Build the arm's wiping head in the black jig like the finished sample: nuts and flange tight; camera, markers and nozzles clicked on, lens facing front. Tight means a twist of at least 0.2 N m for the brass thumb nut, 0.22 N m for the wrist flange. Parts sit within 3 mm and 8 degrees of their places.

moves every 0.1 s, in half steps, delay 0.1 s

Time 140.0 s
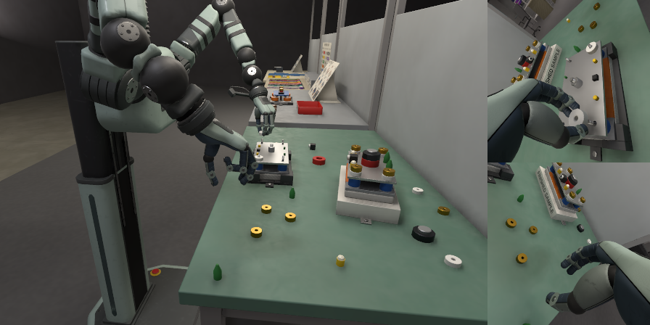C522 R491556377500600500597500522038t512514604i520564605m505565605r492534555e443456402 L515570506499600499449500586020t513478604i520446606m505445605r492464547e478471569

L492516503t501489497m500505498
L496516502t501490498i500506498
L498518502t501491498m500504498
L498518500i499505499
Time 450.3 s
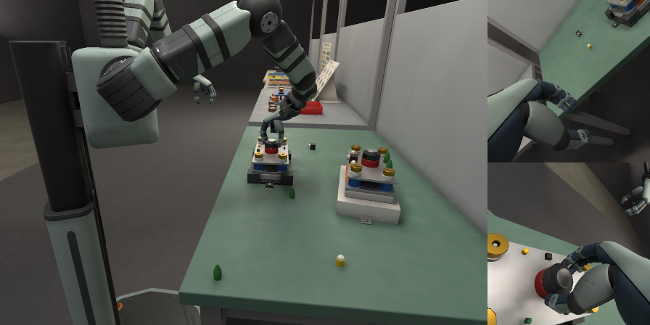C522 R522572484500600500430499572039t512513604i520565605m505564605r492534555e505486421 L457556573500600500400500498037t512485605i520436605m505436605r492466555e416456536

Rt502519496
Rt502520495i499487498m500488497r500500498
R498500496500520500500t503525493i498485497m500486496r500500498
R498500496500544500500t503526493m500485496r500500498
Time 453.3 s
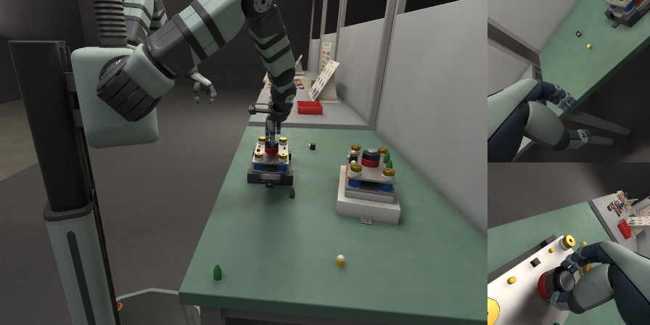C522 R521572484499600500496500600036t512515604i520563605m505564605r492536547e501477412 L457556573500600500400500498037t512485605i520436605m505436605r492466555e416456536

R504500496500520498500
R504500496500526500500t507521495i498490498m500486496
R500502496500500500500
hold
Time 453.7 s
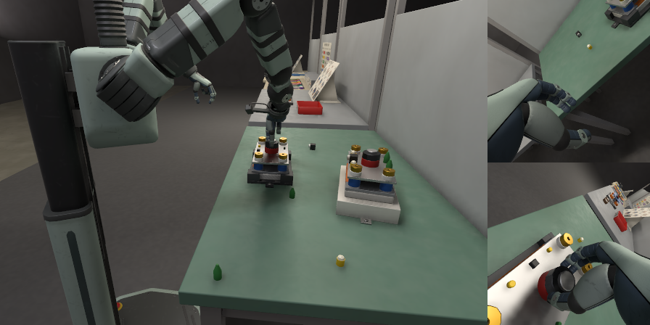C522 R521572484500600500506500600036t511515604i520562605m505565605r492536547e500476412 L457556573500600500400500498037t512485605i520436605m505436605r492466555e416456536

hold
hold
hold
Rt507520495i499491498m499487496
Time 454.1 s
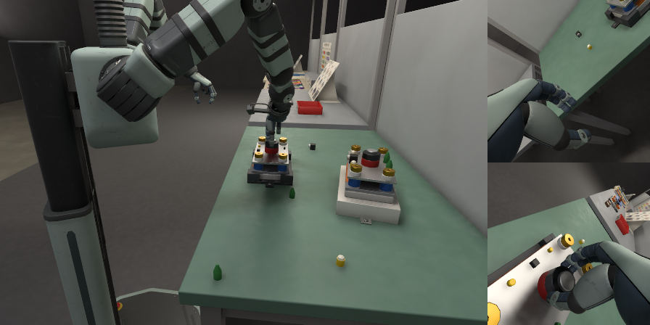C522 R521572484500600500501500600036t513515604i520563605m506565605r492536547e501477412 L457556573500600500400500498037t512485605i520436605m505436605r492466555e416456536

R500502496500496500500t503510499i499496500m499493499
R502500496500490500500t500499500i499500500m500499500
R502502496500492500500i500501500m500501500
R502502496t500499500
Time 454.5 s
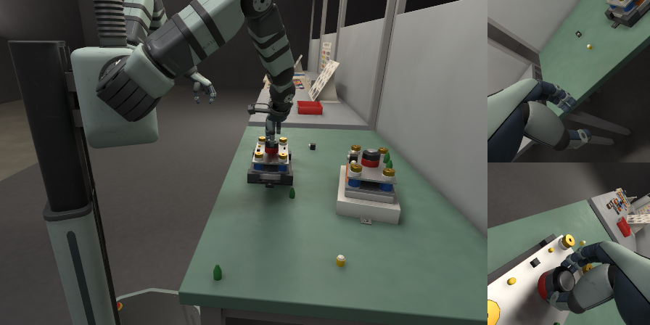C522 R521572484500600500497500600038t513514605i520564606m505565606r492536547e501477412 L457556573500600500400500498037t512485605i520436605m505436605r492466555e416456536

Rt500499500i500501500m500501500
R502500498t500498500m500501500
Rt500495500i499505500m500505500r500500501
Rt500493500i499507500m500507500r500499504
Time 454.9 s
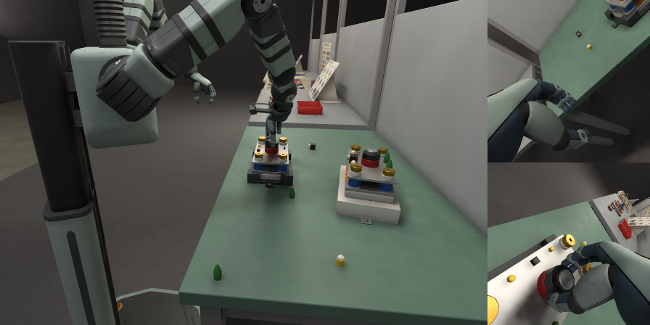C522 R521572484500600500496500600042t513512605i520566606m505568606r492536547e501477412 L457556573500600500400500498037t512485605i520436605m505436605r492466555e416456536

R500502498t500495500i499508500m500505500
Ri500503500m500501500r500499505
Rr500499504
Ri501498500r500499504
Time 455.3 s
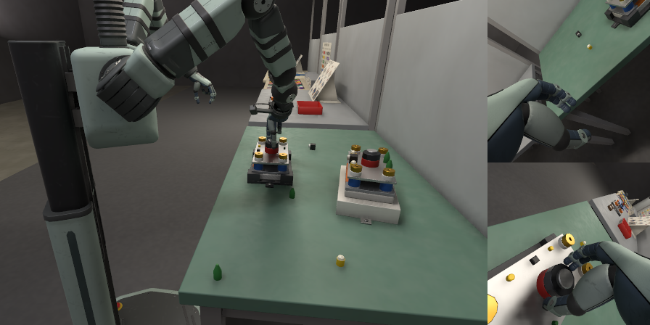C522 R521572484500600500496500600053t513507605i519573606m505573606r492535552e501477413 L457556573500600500400500498037t512485605i520436605m505436605r492466555e416456536

R498498498
R498482498
R498464498
R498454496
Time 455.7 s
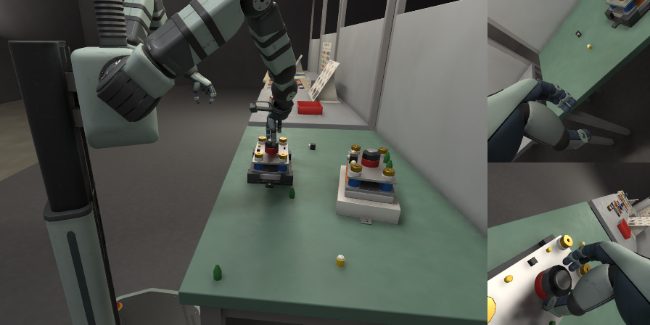C522 R521570484500600500496500600053t513507605i520572606m505572606r492534555e500477412 L457556573500600500400500498037t512485605i520436605m505436605r492466555e416456536

R498456496
R498472498
R500490498
hold
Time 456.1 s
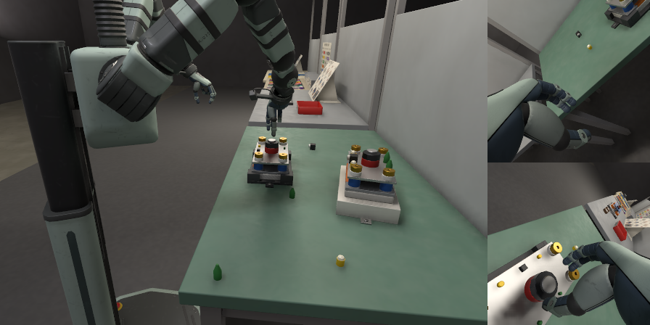C522 R521562484500600500496500600053t513507605i520572606m505572606r492534555e497472410 L457556572500600500400500498037t512485605i520436605m505436605r492466555e416456536

hold
B500501499
B502505492
B506514479
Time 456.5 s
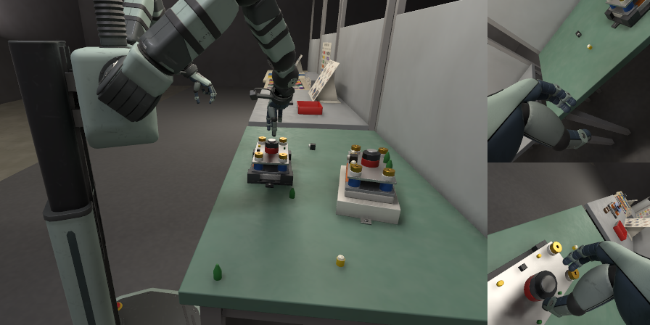C522 R521562484500600500496500600053t513507605i520572606m505572606r492534555e497472410 L457556573500600500400500498037t512485605i520436605m505436605r492466555e416456536

B511524463
B516533449
B520541438
B522546430
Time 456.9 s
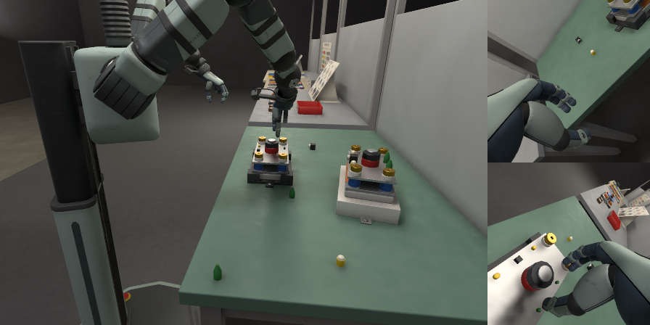C522 R526562481500600500508500600053t513507605i520572606m505572606r492534555e494472411 L472556577500600500400500509037t512485605i520436605m505436605r492466555e425456545

B523548426
B524548425
B523546428
B521542435
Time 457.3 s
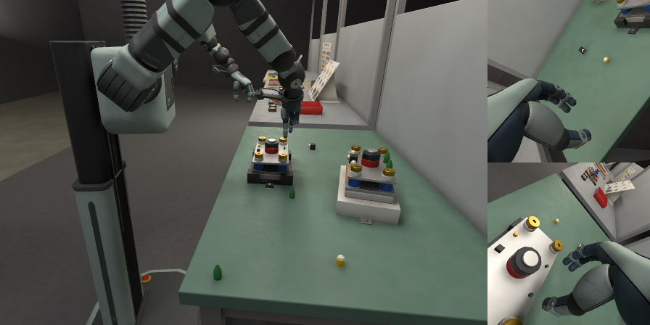C522 R533562478500600500529500596053t513507605i520572606m505572606r492534555e487472415 L501556583500600500405500530037t512485605i520436605m505436605r492466555e448456560

B518536444
B514528456
B508519471
B503509487
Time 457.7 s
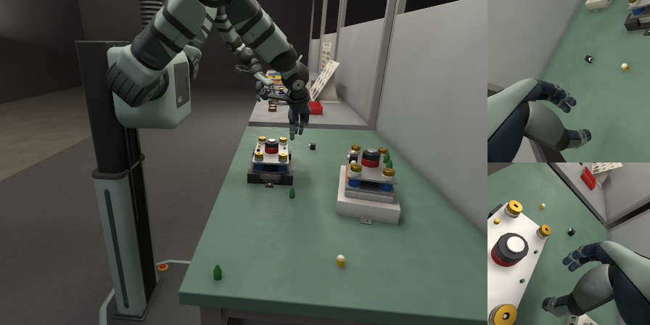C522 R538562474499600500543500590053t513507605i520572606m505572606r492534555e482472419 L522556583500600500410500544037t512485605i520436605m505436605r492466555e468456568

hold
hold
hold
hold
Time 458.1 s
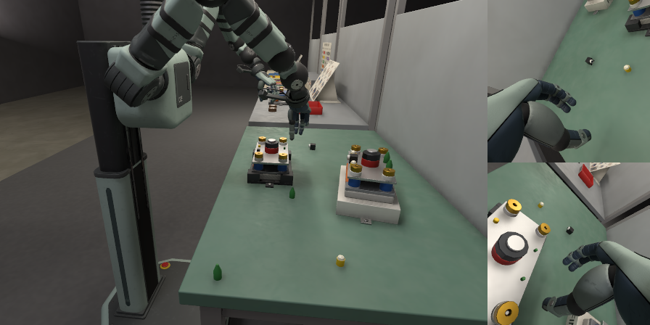C522 R538562473500600500544500590053t513507605i520572606m505572606r492534555e481472420 L523556582500600500411500545037t512485605i520436605m505436605r492466555e470456569

hold
hold
hold
hold
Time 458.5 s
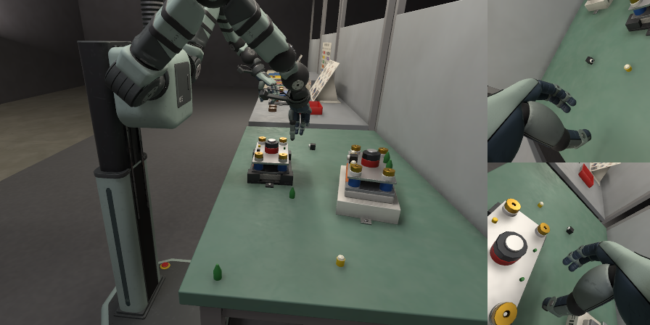C522 R538562474500600500544500590053t513507605i520572606m505572606r492534555e481472420 L523556582500600500411500545037t512485605i520436605m505436605r492466555e470456570

hold
hold
R486498467500510500500 L511508485500514500500t500498500i500502500m500502500e526510496
R469494434500522500500 L524518472500530500500t501495499i500501500e550520493
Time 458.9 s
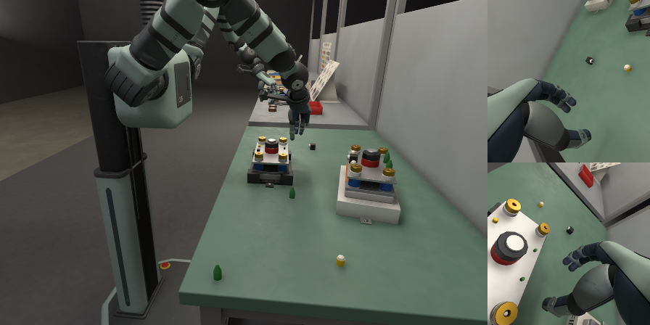C522 R538562473500600500544500590053t513507605i520572606m505572606r492534555e481472420 L524556582500600500411500546037t512485605i520436605m505436605r492466555e470456570

R459490409500528500500 L535524457500538500500t500498500e558528494
R455490399500528500500 L543528449500538500500t500499500
R455488395500528500500 L546530447500538498500t500501500i500501500
R455488395500526500500 L547530449500538498500
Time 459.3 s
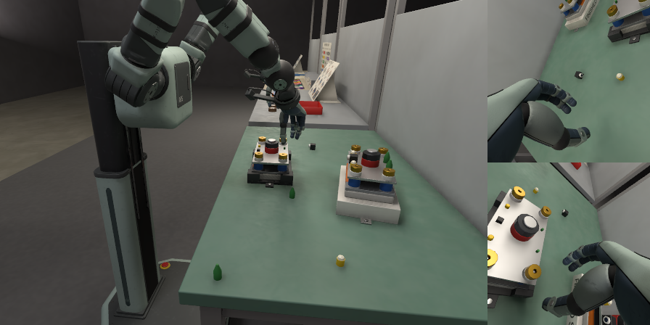C522 R529560454500600500561500579053t513507605i520571606m505572606r492534555e470468409 L532561573499600500427499568033t513483604i520437605m505438605r492466555e481461569

R455488397500526500500 L547530449500536498500
R455490401500526500500 L547530451500534500500e542536503
R460492413498524500500 L541526455500532500500
R465494426498520502500 L534522464500528498500
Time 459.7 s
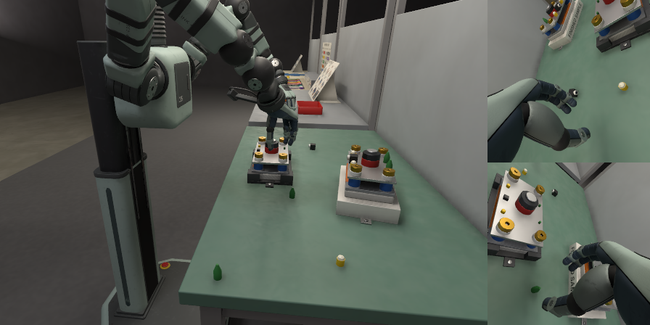C522 R520557433500600501575499566053t513507605i520571606m505572606r492534555e453466397 L542567563500600500447500585033t513483604i519438605m505438605r492466555e491469569

R467496432500518502500e464470527 L532522468500524498500
R464494422500520500500e492440585 L538524463500528500500
R461488406498524500500e507438602 L543530457500534500500
R457486401498526500500e507464570 L547532453498536498500
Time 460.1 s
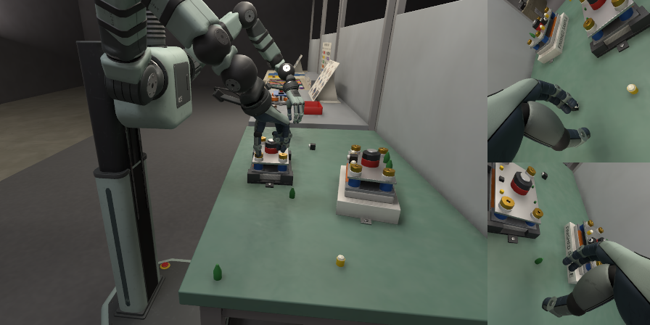C522 R513556417500600500584500555053t513507605i520571606m505572606r492534555e444460402 L550572554500600501465499594033t513483604i519438605m505438605r492466555e498476568

R455490397500528500500e500484534 L547532451498536498500
R455496397500528500500e507494516 L547532449500536500500
R457500405500528500500e521500511 L545534449500538500500
R467508428500526500500e531502510 L539534457500538498500
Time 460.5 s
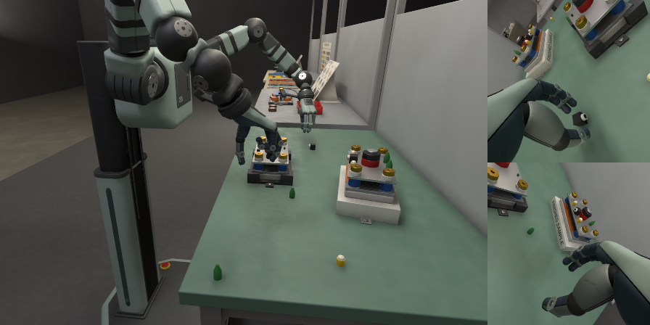C522 R504554397500600500593500537053t513507605i520571606m505572606r492534555e445455412 L560579544499600500492500600033t513483604i519438605m505438605r492466555e507490566

R479516457500526500500e533506508 L534532468500536498500
R489514481500518500500e522504504 L523528478500536498500
L511524489500536498500
L502514498500522498500
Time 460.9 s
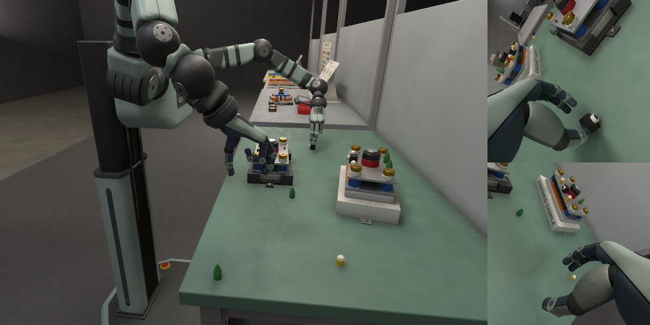C522 R500556388500600501597500523053t513507605i520571606m505572606r492534555e450456413 L566585537500600500519500598033t513483604i519438605m505438605r492466555e514508565

L498506500500508500500
hold
hold
hold
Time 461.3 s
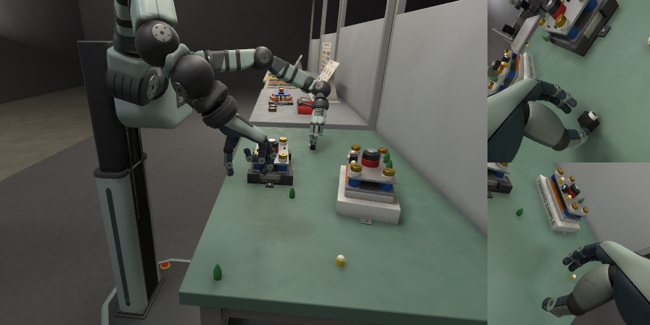C522 R500556389500600501597500523053t513507605i520571606m505572606r492534555e450456413 L567586537500600500526500597033t513483604i519438605m505438605r492466555e514515566

hold
hold
R498502502 L494500500
hold
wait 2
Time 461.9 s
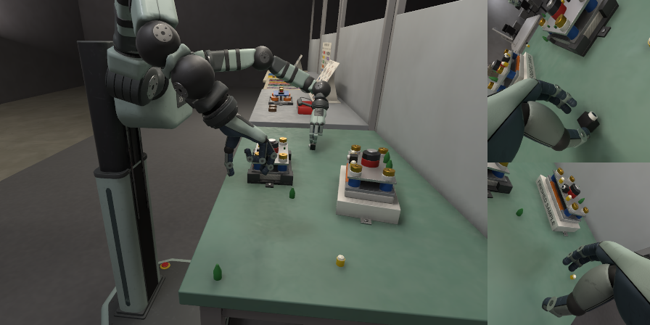C522 R500556389500600501597500523053t513507605i520571606m505572606r492534555e450456413 L566586537500600500525500597033t513483604i519438605m505438605r492466555e514514566

L498510500
L498518500
L496524500
L496524500t500499500m500502500
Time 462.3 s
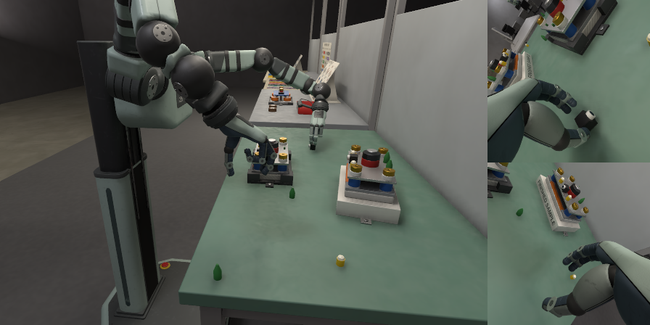C522 R500556389500600501597500523053t513507605i520571606m505572606r492534555e450456413 L567588537500600500526500597033t513483604i519438605m505438605r492466555e515516566

L498520500t500496500i500504500m500505500
L498514500t500492500i500508500m500509500
Lt500491500i500510500m501505500
Lt500497500i500504500m501505500
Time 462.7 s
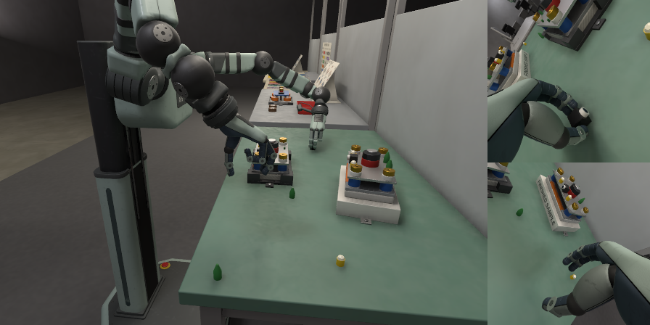C522 R500556389500600501597500523053t513507605i520571606m505572606r492534555e450456413 L567592537500600500526500597023t513479604i520443605m505444606r492466555e515519565

Lt500497500i500504500m500504500
Lt500499499i500500499m500502499
Lt501493498i500503499m500503498r500500499
Lt501488497i499504499m500504498r500500497
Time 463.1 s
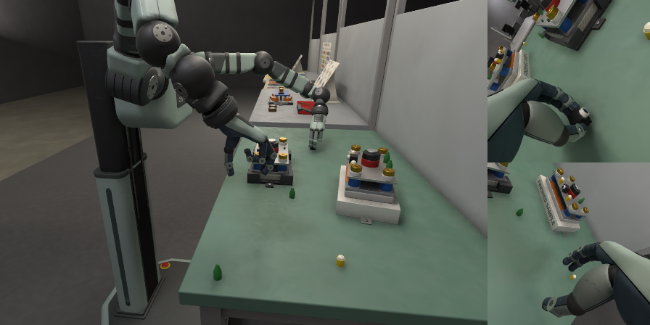C522 R500556389500600501597500523053t513507605i520571606m505572606r492534555e450456413 L567592537500600500526500597018t513477604i520446605m505446605r492466555e515519565

L496496498i499505499
L489470491t501489497i499506499m499506498
L479442481r500500498
L461426465500498500500i500507498r500500498
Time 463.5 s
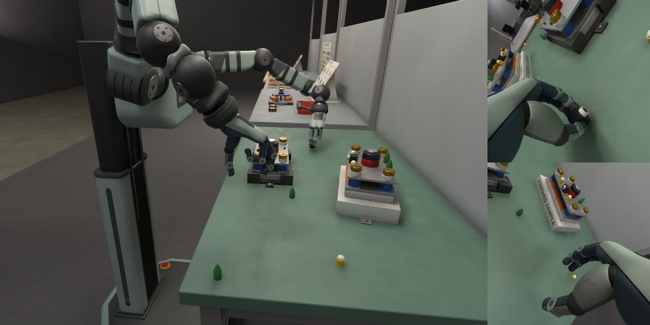C522 R500556389500600501597500523053t513507605i520571606m505572606r492534555e450456413 L566588536500600500526500597016t513474604i519446605m505446605r492466552e515516565

L444426452500496500500r500500498
L436430444500496500500
L434434442500496500500t501489497r500500498
L434436442
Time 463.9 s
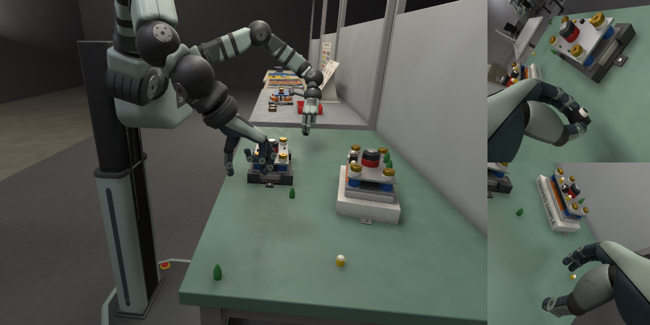C522 R500556389500600501597500523053t513507605i520571606m505572606r492534555e450456413 L555573526501600500523500597016t513475604i520447605m505447605r492466550e511492555

L434438442500498502500
R498500502 L434438442498496502500r500499499
L434438442
L434438442500498500500
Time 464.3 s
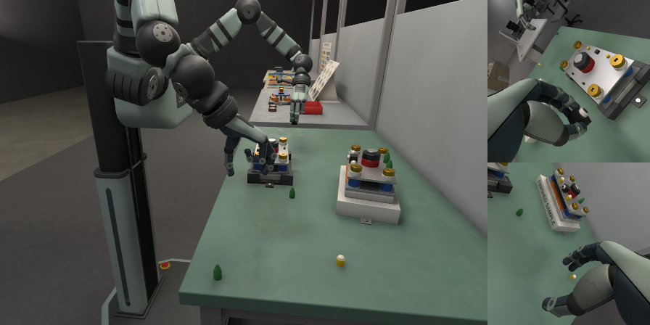C522 R500556389500600501597500523053t513507605i520571606m505572606r492534555e451456413 L542559514500600500520500598016t513475604i520447605m505447605r492466548e500474544

L434438442500498500500
L434440442r500499499
L432442443500496502500
L430452439
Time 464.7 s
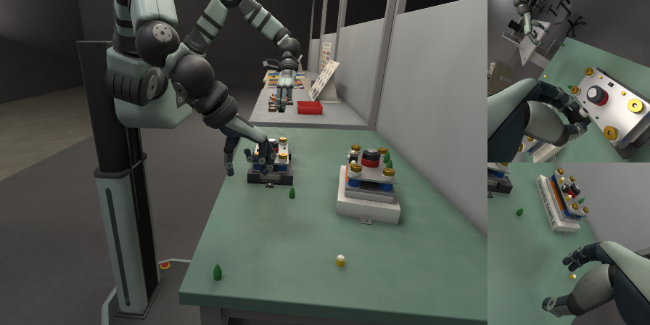C522 R500556389500600501597500523053t513507605i520571606m505572606r492534555e451456413 L528546502501600500519500598016t513475604i520447605m505447605r492465548e486462536

L427468437498496500500
L432506441e455482483
L442546450500496500500e486492503
L462580469e525508512
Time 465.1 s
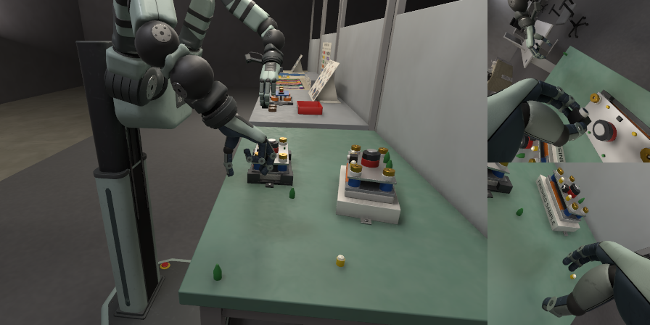C522 R500556388500600501597500523053t513507605i520571606m505572606r492534555e451456413 L514543489501600500516500599016t513475604i520447605m505447605r492464547e472456529

L481598485500496500500e550526500
L492600497498496500500e562536500
L496592500e560538498
L496570502500496500500e546534497
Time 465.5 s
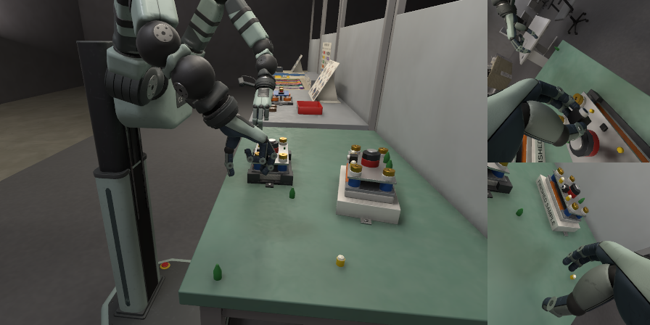C522 R500556389500600501597500523053t513507605i520571606m505572606r492534555e451456413 L510562486500600500513500599016t513475604i520447605m505447605r492464547e480460530

L496548502e530524492
L498524502
hold
hold
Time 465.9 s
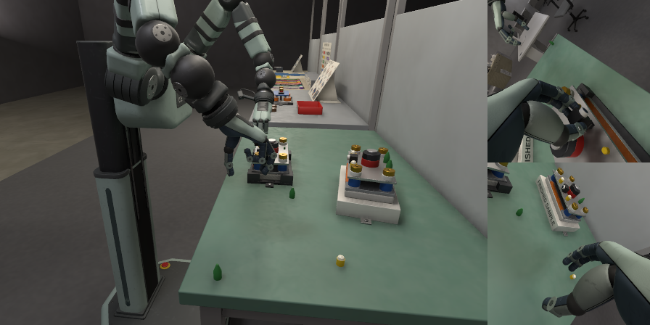C522 R500556388500600501597500523053t513507605i520571606m505572606r492534555e450456413 L510571486500600500512500599016t513475604i520447605m505447605r492464547e488465528

hold
hold
hold
L498500504
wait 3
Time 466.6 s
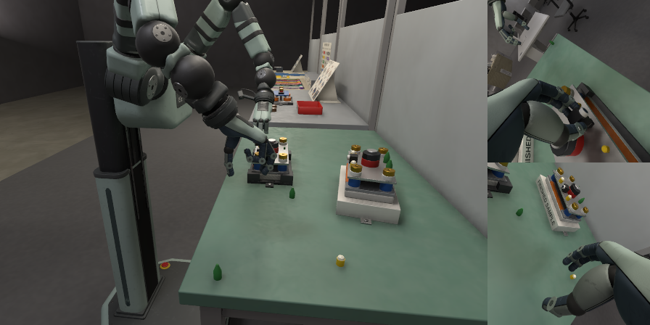C522 R500556389500600501597500523053t513507605i520571606m505572606r492534555e451456413 L510571486500600500512500599016t513475604i520447605m505447605r492464547e488465529

L500508502t501485496i498508498m500507498r500499500
L502516502500500502500t501484495
L502518502
L500516502500502502500i499509497m500508497
L498514500
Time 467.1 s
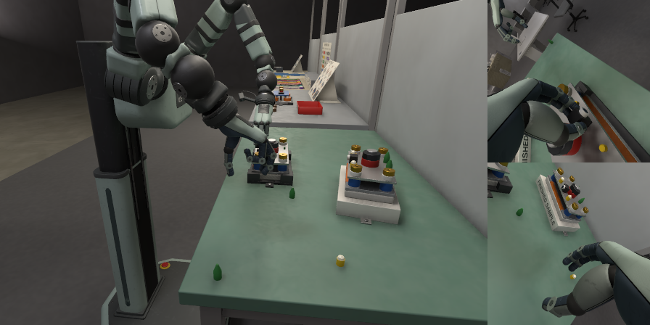C522 R500556389500600501597500523053t513507605i520571606m505572606r492534555e451456413 L511573486499600500512500599015t512475604i519447605m505447606r492463547e490467528

L498512500
L498508502
Lt502485495m499508497
hold
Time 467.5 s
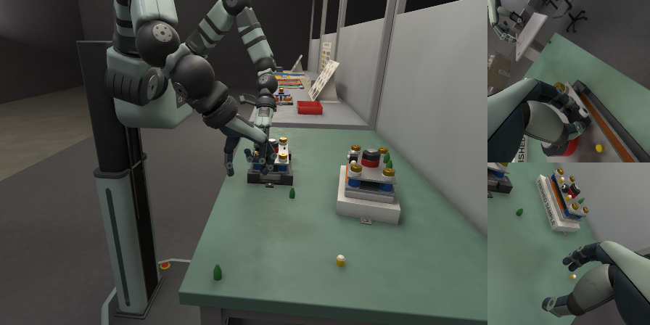C522 R500556389500600501597500523053t513507605i520571606m505572606r492534555e451456413 L511575486498600501513500599013t512474604i519448605m506448605r492463547e491469528

hold
L498506502
L498510502
L498512502
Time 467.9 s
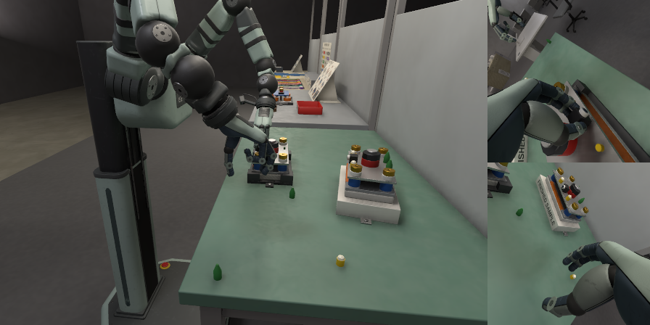C522 R500556389500600501597500523053t513507605i520571606m505572606r492534555e451456413 L511576486498600500513500599015t513475604i519447605m505447606r492463547e492469528

L498510502
L498510502
hold
hold
